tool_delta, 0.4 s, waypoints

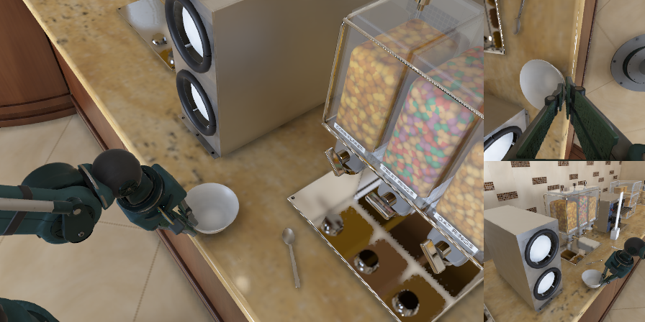R -127 896 527, 29 93 23, -73 37 -58, 5. Camera 954, 0 79 62, 100 0 0

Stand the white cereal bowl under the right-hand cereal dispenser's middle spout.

R527468478501501502495
